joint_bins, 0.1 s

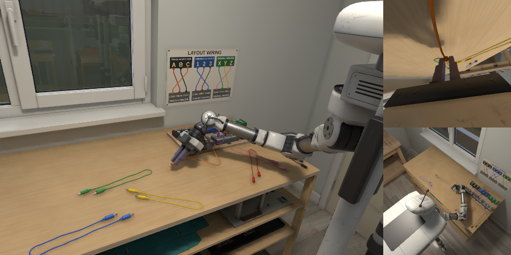R joints 39 53 -79 95 -93 72 -50, 728 251 49, -8 70 -70, -99 -11 0, 11. Torso joints 682. Base. Camera -75 671 616, 78 -47 -41, -49 -87 7

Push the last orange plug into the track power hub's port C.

123 140 130 123 130 137 128 0 128 128 128 128
